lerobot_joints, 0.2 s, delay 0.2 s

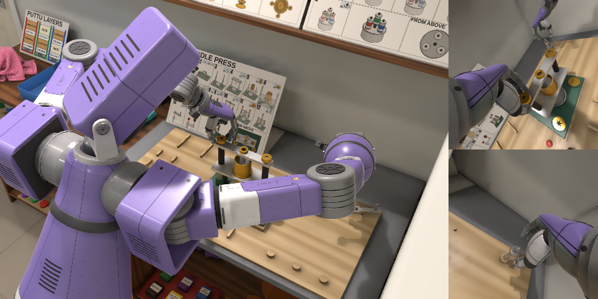R joints 120 55 -121 72 87 -34 24, 626 -380 146, 0 0 -100, 100 0 0, 52, tips 15 14 124, 24 80 125, 6 80 125, -10 40 66. L joints 119 30 -98 110 67 -59 54, 487 -29 234, -1 0 -100, -81 59 0, 31, tips 14 -23 124, 24 -69 125, 7 -70 126, -10 -42 61. Torso joints 471. Base. Camera -414 -585 1100, 65 39 -65, 52 -85 1
{"right_j1.pos": 120.2, "right_j2.pos": 54.6, "right_j3.pos": -121.1, "right_j4.pos": 72.4, "right_j5.pos": 87.5, "right_j6.pos": -34.4, "right_j7.pos": 24.3, "right_grip.pos": 54, "right_thumb_x.pos": 14.9, "right_thumb_y.pos": 13.6, "right_thumb_z.pos": 123.9, "right_index_x.pos": 23.9, "right_index_y.pos": 80.0, "right_index_z.pos": 125.2, "right_middle_x.pos": 6.1, "right_middle_y.pos": 80.2, "right_middle_z.pos": 125.0, "right_ring_x.pos": -9.9, "right_ring_y.pos": 40.5, "right_ring_z.pos": 66.1, "left_j1.pos": 119.4, "left_j2.pos": 29.7, "left_j3.pos": -98.1, "left_j4.pos": 110.3, "left_j5.pos": 66.7, "left_j6.pos": -58.7, "left_j7.pos": 53.6, "left_grip.pos": 33, "left_thumb_x.pos": 14.5, "left_thumb_y.pos": -23.3, "left_thumb_z.pos": 124.0, "left_index_x.pos": 24.0, "left_index_y.pos": -69.2, "left_index_z.pos": 125.1, "left_middle_x.pos": 6.6, "left_middle_y.pos": -70.3, "left_middle_z.pos": 125.9, "left_ring_x.pos": -9.8, "left_ring_y.pos": -41.8, "left_ring_z.pos": 60.8, "t1.pos": 471.3, "forward.pos": 0.0, "left.pos": 0.0, "turn_left.pos": 0.0}

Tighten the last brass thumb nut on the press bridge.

{"right_j1.pos": 119.8, "right_j2.pos": 54.4, "right_j3.pos": -121.2, "right_j4.pos": 72.2, "right_j5.pos": 87.6, "right_j6.pos": -34.2, "right_j7.pos": 24.2, "right_grip.pos": 54, "right_thumb_x.pos": 14.9, "right_thumb_y.pos": 13.4, "right_thumb_z.pos": 123.9, "right_index_x.pos": 23.9, "right_index_y.pos": 80.2, "right_index_z.pos": 125.2, "right_middle_x.pos": 6.1, "right_middle_y.pos": 80.8, "right_middle_z.pos": 124.9, "right_ring_x.pos": -9.9, "right_ring_y.pos": 40.5, "right_ring_z.pos": 66.2, "left_j1.pos": 119.6, "left_j2.pos": 15.3, "left_j3.pos": -97.7, "left_j4.pos": 106.2, "left_j5.pos": 61.1, "left_j6.pos": -91.7, "left_j7.pos": 105.5, "left_grip.pos": 33, "left_thumb_x.pos": 14.4, "left_thumb_y.pos": -23.3, "left_thumb_z.pos": 123.9, "left_index_x.pos": 23.9, "left_index_y.pos": -69.3, "left_index_z.pos": 125.1, "left_middle_x.pos": 6.6, "left_middle_y.pos": -70.3, "left_middle_z.pos": 124.9, "left_ring_x.pos": -9.8, "left_ring_y.pos": -40.5, "left_ring_z.pos": 65.8, "t1.pos": 472.6, "forward.pos": 0.0, "left.pos": 0.0, "turn_left.pos": 0.0}
